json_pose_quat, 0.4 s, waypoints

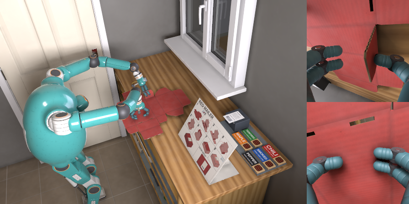R 512 26 3, 4 3 -100, -98 17 -3, 45, tips 0 -31 129, 12 30 131, -12 31 131. L 636 179 57, 25 -45 -86, 29 88 -37, 45, tips 0 33 130, 12 -30 131, -12 -30 130. Base. Camera 175 -1460 1389, 22 74 -64, 93 -35 -8
{"right": {"position": [0.512, 0.026, 0.003], "rotation": [0.025, -0.643, 0.766, 0.002], "gripper": 0.045, "thumb": [0.000, -0.031, 0.129], "index": [0.012, 0.030, 0.131], "middle": [-0.012, 0.031, 0.131]}, "left": {"position": [0.636, 0.179, 0.057], "rotation": [0.158, 0.118, 0.957, -0.214], "gripper": 0.045, "thumb": [0.000, 0.033, 0.130], "index": [0.012, -0.030, 0.131], "middle": [-0.012, -0.030, 0.130]}, "base": [0.000, 0.000, 0.000]}

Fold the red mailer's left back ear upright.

{"right": {"position": [0.512, 0.025, -0.006], "rotation": [0.021, -0.642, 0.766, 0.007], "gripper": 0.047, "thumb": [0.000, -0.032, 0.130], "index": [0.012, 0.034, 0.133], "middle": [-0.012, 0.032, 0.131]}, "left": {"position": [0.640, 0.130, 0.027], "rotation": [0.138, 0.105, 0.972, -0.157], "gripper": 0.044, "thumb": [0.000, 0.031, 0.130], "index": [0.012, -0.030, 0.130], "middle": [-0.012, -0.031, 0.130]}}
